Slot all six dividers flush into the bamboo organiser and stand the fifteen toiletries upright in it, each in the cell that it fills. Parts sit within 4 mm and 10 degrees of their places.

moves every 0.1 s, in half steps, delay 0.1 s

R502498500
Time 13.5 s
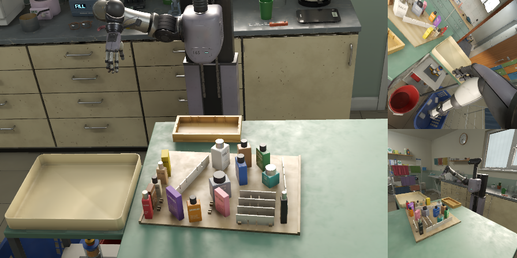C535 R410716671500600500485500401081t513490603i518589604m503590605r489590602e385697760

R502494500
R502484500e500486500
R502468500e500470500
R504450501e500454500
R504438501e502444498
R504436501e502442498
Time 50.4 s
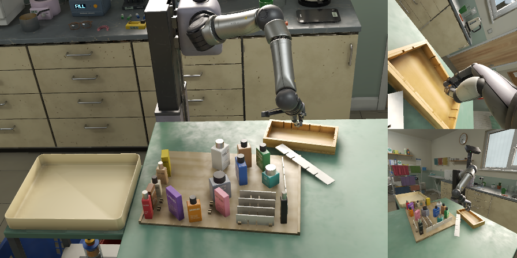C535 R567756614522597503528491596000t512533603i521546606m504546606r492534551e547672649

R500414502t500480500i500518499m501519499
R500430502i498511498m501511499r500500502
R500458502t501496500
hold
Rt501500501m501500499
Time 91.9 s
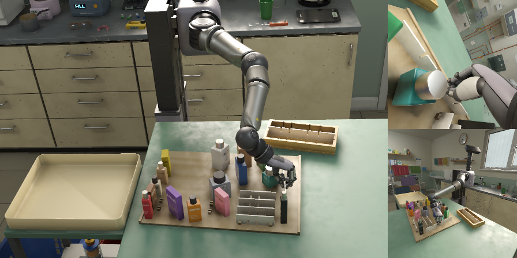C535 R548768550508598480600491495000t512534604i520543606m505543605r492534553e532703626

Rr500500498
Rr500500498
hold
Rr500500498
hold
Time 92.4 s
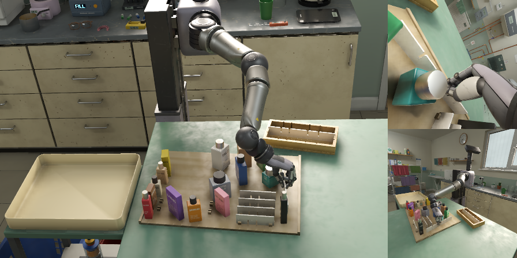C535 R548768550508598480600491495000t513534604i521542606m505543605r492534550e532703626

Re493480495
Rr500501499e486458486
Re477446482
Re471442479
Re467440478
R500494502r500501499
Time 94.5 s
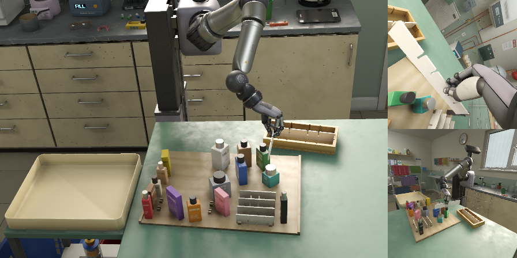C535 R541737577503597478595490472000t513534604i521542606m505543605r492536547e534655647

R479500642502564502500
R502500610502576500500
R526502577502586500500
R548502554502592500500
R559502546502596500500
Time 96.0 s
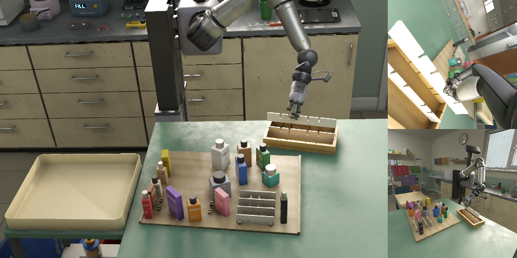C535 R565751616478598497472491404000t513534604i521542606m505543605r492536547e546654680

R498542502
R498518502
hold
hold
R498498502498500500500
R499496506488504496500
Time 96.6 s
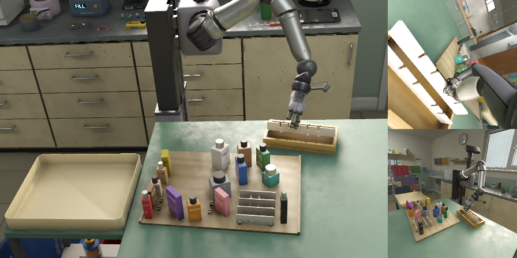C535 R564759616478598497472491404000t513534604i520542606m505543605r492537547e550661680

R497496508481506493500
R496502510483506493500
R497510506
R498512502496500497500
R498508498
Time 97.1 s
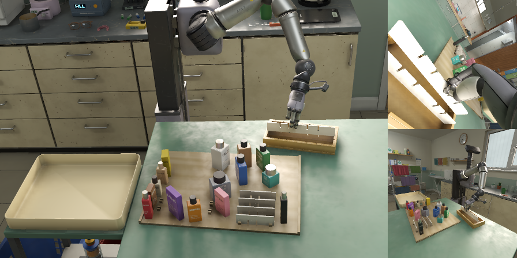C535 R564759617481598489469484406000t513534604i520542606m505543605r492537547e552664686

R498502498
R498500498
R496498497
R496500497
hold
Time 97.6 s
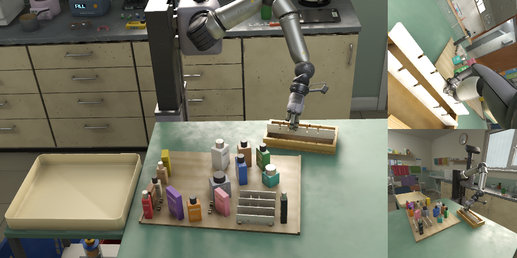C535 R564761616482598489469483406000t513534604i520542606m505543605r492537547e552665686

hold
R499498504
R499498506
hold
hold
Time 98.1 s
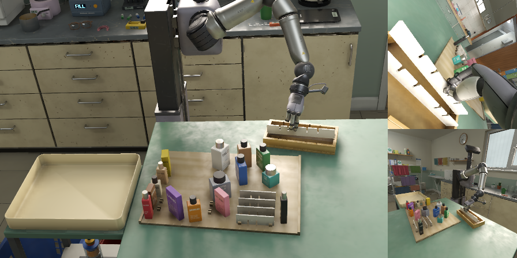C535 R564761616482598489469483406000t513534604i520542606m505543605r492537547e553665686

hold
R498502502499502504500
R498504500501502506500
R498504502501502506500
R500502502501500504500
R499500504502498502500
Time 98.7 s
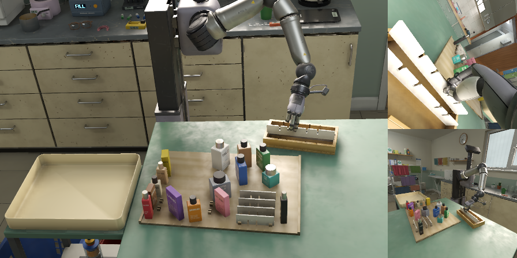C535 R564762616479597489469483407000t513534604i520542606m505543605r492537547e553666685

R499500506
R499500506500496500500
hold
hold
R498498502500502502500
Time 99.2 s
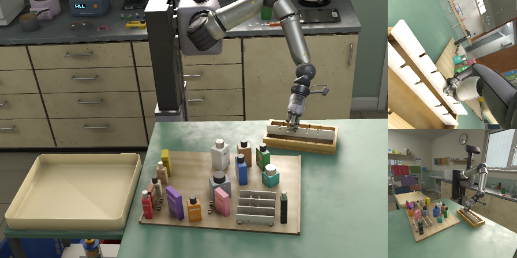C535 R564762616479597489471483406000t513534604i520543606m505543605r492537547e553666685

R498498500
R498500500500504502500
R498500500500502500500
R498498502500500500500
hold
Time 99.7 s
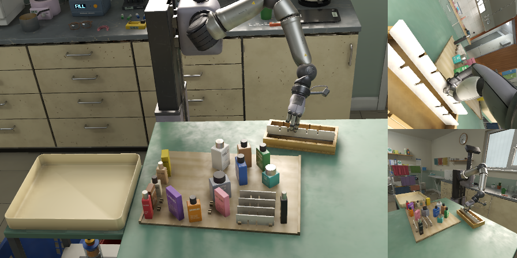C535 R564762616477597490469483406000t513534604i520542606m505543605r492537547e553667685

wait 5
R497498504
hold
hold
R498510502
R498522502502500502500
R498532502
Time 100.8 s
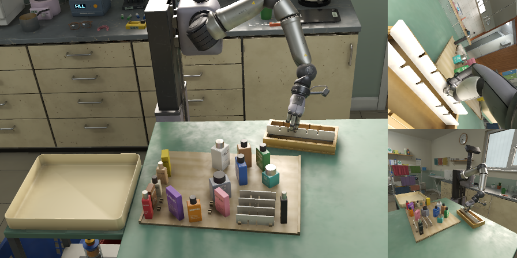C535 R564763616477597489470483406000t513534604i520542606m505543605r492537547e553667685

R498532502
R498522502500500502500
hold
hold
hold
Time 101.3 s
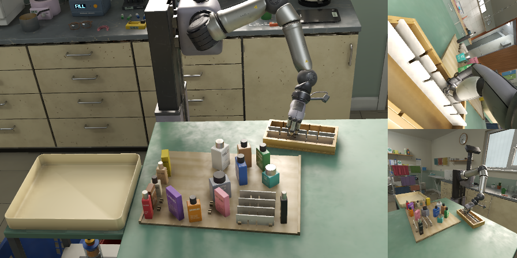C535 R564768616476596490470483406000t513534604i520542606m505543605r492537547e555671684

Rt503526486i495484492m498486491
Rt501509497i498494498m499495498
Rt500499500i500501500m500501500
Rt500498500i500502500m500502500
Rt500497500i500503500m500503500
Rt500497500i501507501m500504500
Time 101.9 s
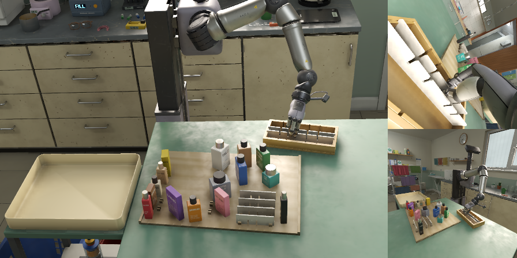C535 R564768616476596490470483406000t513531604i520543606m506545605r492537547e555671684

Rt500495500i500509499m500506500r500498503
Ri500509498r500499504
Ri500506498r500499504
Rt500496501i500502500r500499505
Rt500496501
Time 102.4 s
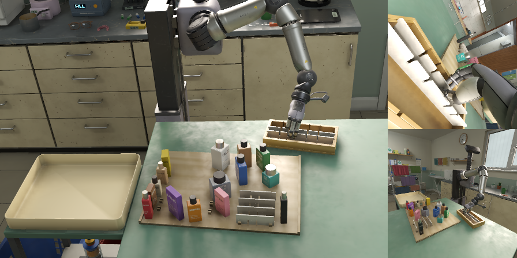C535 R564768616476596490470483406011t513528604i520552605m506551605r492535551e555672684

Rt500496501r500499503
R501496504t500496501
R501478504t500495501
R500454500e484464499
R494430487e475446494
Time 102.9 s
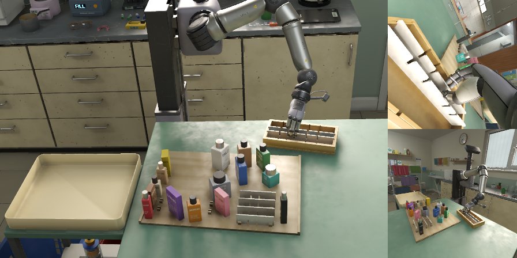C535 R564766616476597490470483406014t513525605i520552605m506552605r492534555e555671684

R485422469500498498500t500502500e470440485
R473438441501496496500t500503499e475456468
R464462411501496492500t500503499e484476449
R452484381499494492500e490494423
R444494359500494490500t500501500
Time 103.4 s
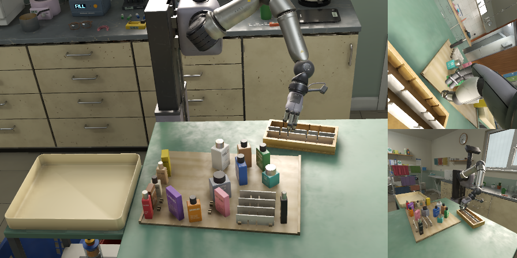C535 R560754605479597490472484405013t513526604i520552605m506552605r492534555e550661679

R438498348500492490500
R436498346500492490500
R436498344500490490500
R436496344500490490500
R436496344500490488500
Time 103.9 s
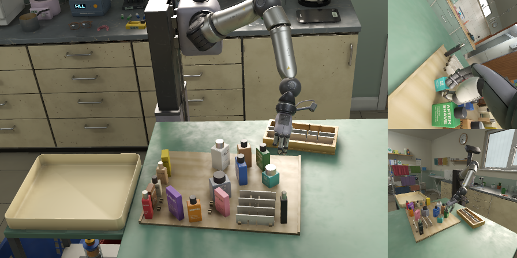C535 R548754572486599490476487404012t513527604i520552605m506552605r492534555e546663656

R436496344500492488500
R441498353500492490500e391534373
R445498361500492490500
R451498379499494492500
R458502396499494492500
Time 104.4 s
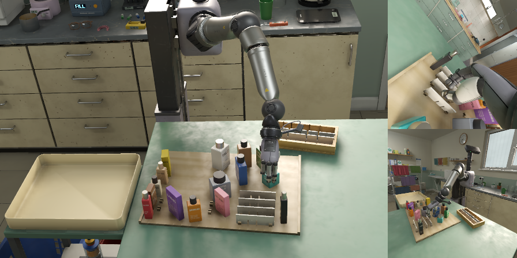C535 R536754540494599491481490402012t513527604i520552605m506552605r492534555e526668628

R466516420501496494500
R475528439501496496500
R483526465
R490514484498500498500
hold
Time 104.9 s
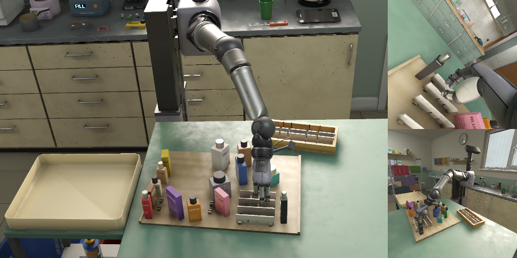C535 R530759525498600492484492402012t513527604i520552605m506552605r492534555e511683616

hold
hold
R500498502
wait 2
R501518504i500501500
R501540504
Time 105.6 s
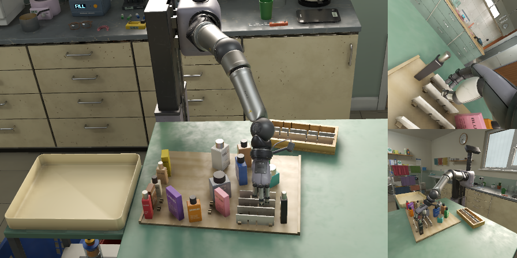C535 R529759525499600491483491402012t513527604i520552605m506552605r492534555e511684616

R500556502
R500554502
R498536502
hold
hold
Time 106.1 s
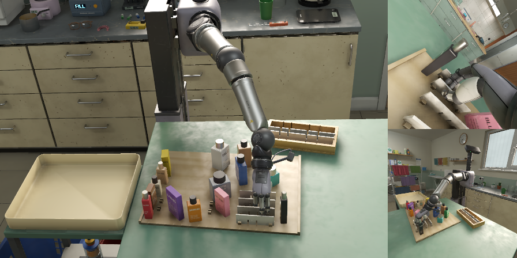C535 R530769525498600491483491402013t513527604i520552605m506552605r492534555e512692615

R499498504
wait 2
R499498504
Rt500504500i500496500m500496500
Ri500495500m500495500
Rt500504500i500495500m500495500
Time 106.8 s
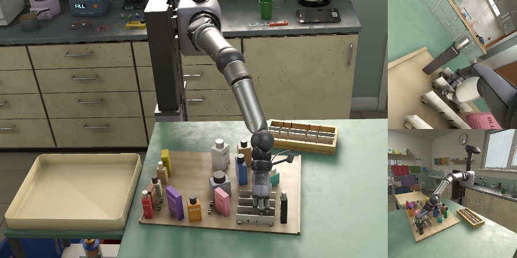C535 R529769525499600491483491402009t513529604i520551605m506550605r492534555e512692615

Rt500504500i500494500m500495500
Rt500504500i500494500m500495500
Rt500504500
Rt500508497i499496498m499496498
Rt502522490i497490495m499491494r500500498
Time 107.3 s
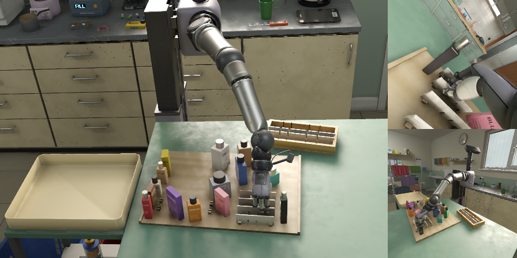C535 R529769525499600491483491402000t513532605i520544606m506544606r492534555e512692615

Rt505533480i496484491m498485489
Rt506534478i496483491m498483489r500500497
Rt505534478i496481490m497482489
Rt505533479r500500498
Rr500500498
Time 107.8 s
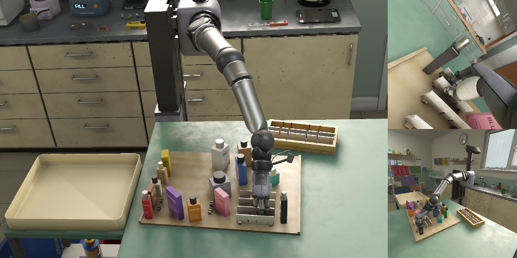C535 R529769525499600491483491402000t513535604i519544605m506544605r492534552e512692615

Rm498482488r500500498
hold
Rr500500498
R499494504
R501474504
R505452509500496500500r500501499
R514424529500488500500
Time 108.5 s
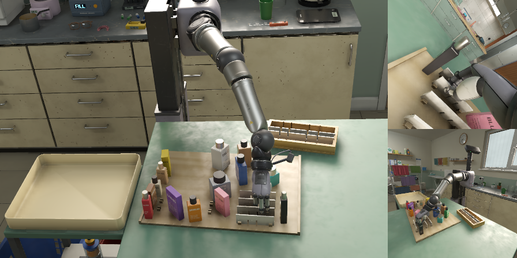C535 R530768525499600491483491402000t512535604i519544605m505544605r492534549e512692615

R524406553500480500500
R539408585500466500500
R548424615500454502500r500501499
R559450637500446502500
R565470648500442500500
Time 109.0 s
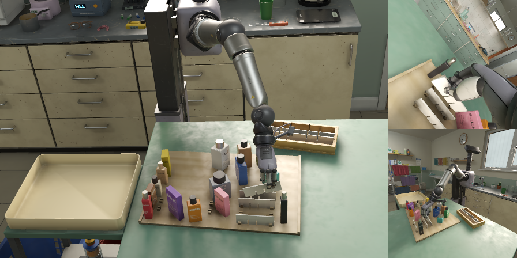C535 R536752537500600491502491400000t512535604i519544605m505544605r492535548e514668623

R570486653500438500500
R574496654502438500500
R574502656502436500500
R576502656502436500500
R576504656502436500500
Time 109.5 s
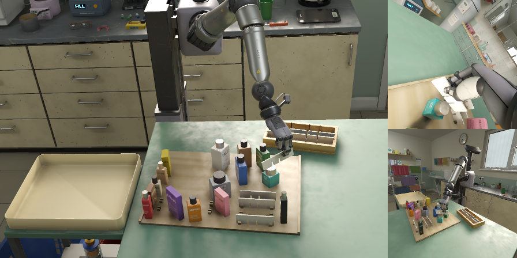C535 R551748568504600491544490411000t512535604i519544605m505544605r492536547e526652641

R576504656502436500500
R576508656502436500500
R576510654502436500500
R575520652502436500500
R572530645502440500500e537510549
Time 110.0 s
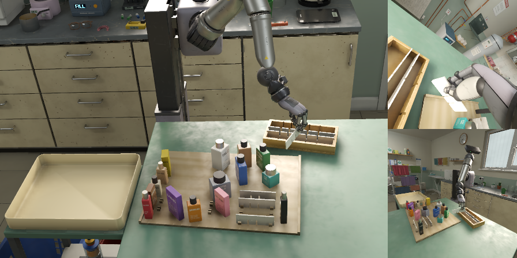C535 R567748600507600494579490440000t512535604i519544605m505544605r492536547e532647656

R556544618502450500500
R539552583502466500500
R521542548500480500500
R509524522
hold
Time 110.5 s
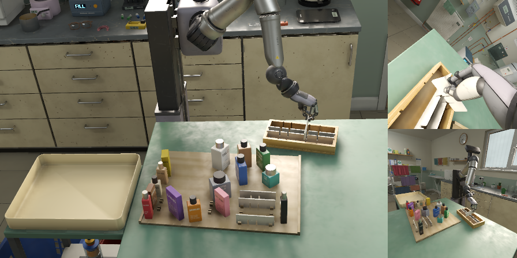C535 R578757623508600497595491469000t512535604i519544605m505544605r492536547e540651663

hold
Rt506533480m498481487r499501500
R500498502
hold
hold
R502498502
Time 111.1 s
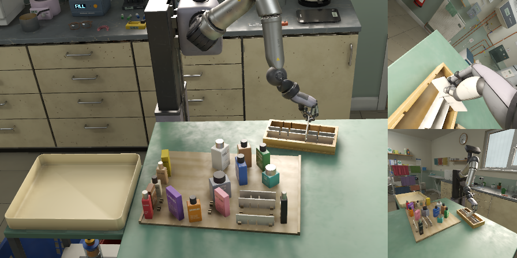C535 R578758624509600497595491470000t512535604i519544605m506544605r491537547e541652664

hold
hold
hold
R500494502492500501500
R499492504482502501500
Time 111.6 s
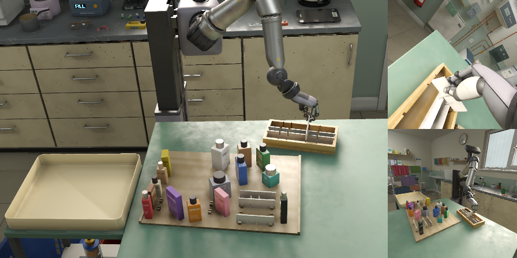C535 R579758624509600497595491470000t512535604i519544605m506544605r491537547e541652664

R499498508469502503500
R498508510465502502500
R499510508473502502500
R499506504
hold
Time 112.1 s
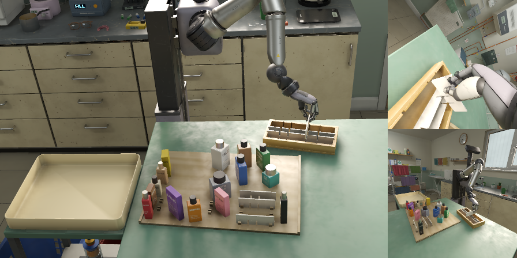C535 R578758624507597478595487471000t512535604i519544605m506544605r491537547e547656677

hold
hold
hold
R502504502
R502510500
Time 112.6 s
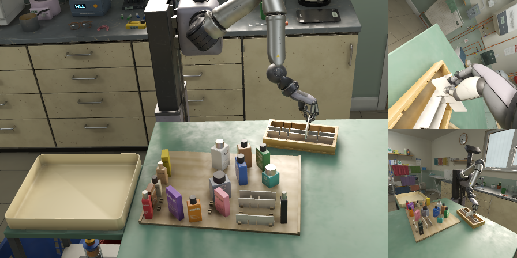C535 R578759624507597477595486471000t512535604i519544605m506544605r491537547e548657679

R502518500
R500520502
hold
R497506504
R495502503
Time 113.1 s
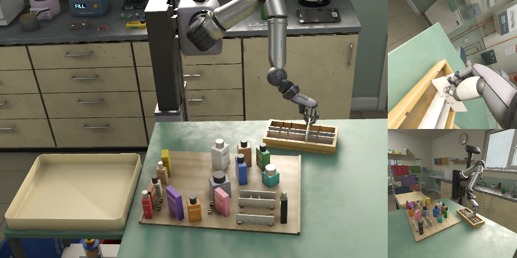C535 R579762624507597477595486471000t512535604i519544605m506544605r491537547e550660678

hold
R495502503
R495504503
hold
hold
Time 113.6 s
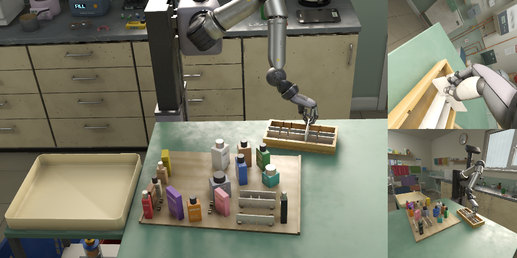C535 R578762624507597477595486471000t513535604i519544605m506544605r491537547e550660678

hold
R500500502
hold
hold
hold
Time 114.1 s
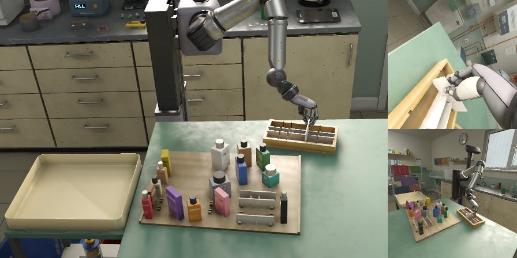C535 R578763624507597477595486471000t513535604i519544605m506544605r491537547e550661678

R500510502500500502500
R500522502
R500532502502500502500t506532480m498480486
R500532502502500502500
R498522502
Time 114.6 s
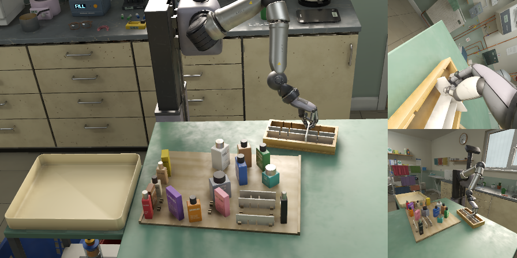C535 R579767624506597478595488471000t513535604i519544605m505544605r491537547e552664677

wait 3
Rt505525486i497486493m499485490
Rt501509497i499495498m500494497
Rt500499500i500501500m500501500
Rt500498500i501502500m500502500
Rt500497500i500503500m500503500
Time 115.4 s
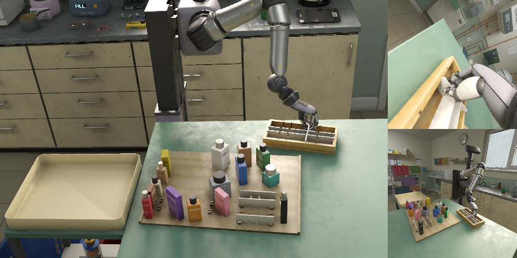C535 R578769624505597478595488471000t512534604i519545606m505545606r491537547e553666677

Rt500496500i500504500m500503500
Rt500495500i500505499m500505499r500499503
R500498502i500504500m500504500r501498505
Rr501498506
Rr500499505
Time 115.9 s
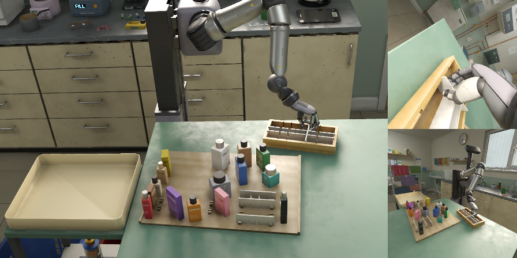C535 R578769624505597478595488471010t512528604i519551605m505551605r491535550e553666677

Rt501500501
Rr500500502
R500494502
R498476500i501500500
R495452493500504500500
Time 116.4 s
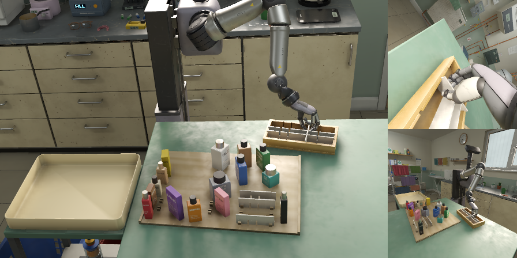C535 R578769624505597478595488471012t513527605i519552606m505552605r492534555e553666677

R479428464502518500500
R463416431504532499500e452432472
R444426394507548497500
R432444369507558497500
R424466356507566495500
